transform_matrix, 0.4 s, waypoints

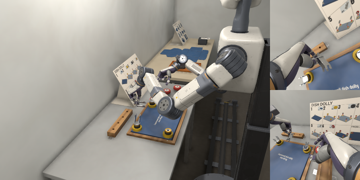R 488 -229 163, 1 70 -71, 100 0 1, 29, tips 15 16 124, 15 77 125, 6 44 74, -10 41 66, -22 40 59. L 589 19 123, -17 2 -99, -98 -6 17, 0, tips 15 -41 124, 16 -55 126, 6 -45 63, -10 -42 56, -22 -42 51. Base. Camera 88 1218 847, 35 -83 -44, -93 -37 -4
right matrix: -0.002 1.000 0.006 0.488 0.714 -0.002 0.700 -0.229 0.700 0.006 -0.714 0.163; gripper: 0.029; thumb: 0.015 0.016 0.124; index: 0.015 0.077 0.125; middle: 0.006 0.044 0.074; ring: -0.010 0.041 0.066; little: -0.022 0.040 0.059
left matrix: 0.053 -0.985 -0.167 0.589 -0.998 -0.057 0.023 0.019 -0.032 0.165 -0.986 0.123; gripper: 0.000; thumb: 0.015 -0.041 0.124; index: 0.016 -0.055 0.126; middle: 0.006 -0.045 0.063; ring: -0.010 -0.042 0.056; little: -0.022 -0.042 0.051
base: 0.000 0.000 0.000

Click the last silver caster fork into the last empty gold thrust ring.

right middle: 0.007 0.044 0.074
left matrix: -0.180 -0.967 -0.180 0.513 -0.922 0.102 0.374 -0.001 -0.343 0.234 -0.910 0.101; thumb: 0.018 -0.061 0.116; index: 0.020 -0.034 0.117; ring: -0.010 -0.044 0.055; little: -0.021 -0.041 0.051
